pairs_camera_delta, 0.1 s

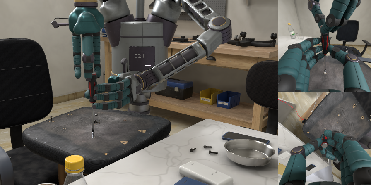R -190 -77 1243, -1 97 24, -19 -24 95, 18, tips 0 -24 231, 37 10 233, 0 23 234, -37 19 234. L -167 11 1280, -60 20 -77, -80 -16 58, 18, tips 0 26 232, 37 -26 234, 0 -21 235, -37 -14 235. Camera 461, 1 -97 -25

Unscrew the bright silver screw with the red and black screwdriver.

R: position x=+0 y=+0 z=+0 rotation rx=+0.0 ry=+0.1 rz=+0.0 grip=-16 thumb thumb_x=+0 thumb_y=+9 thumb_z=-3 index index_x=+0 index_y=-2 index_z=+0 middle middle_x=+0 middle_y=-6 middle_z=-2 ring ring_x=+0 ring_y=-6 ring_z=-2 | L: position x=+0 y=+0 z=+0 grip=-15 thumb thumb_x=+0 thumb_y=-5 thumb_z=-1 index index_x=+0 index_y=+3 index_z=-1 middle middle_x=+0 middle_y=+2 middle_z=-1 ring ring_x=+0 ring_y=+3 ring_z=-1
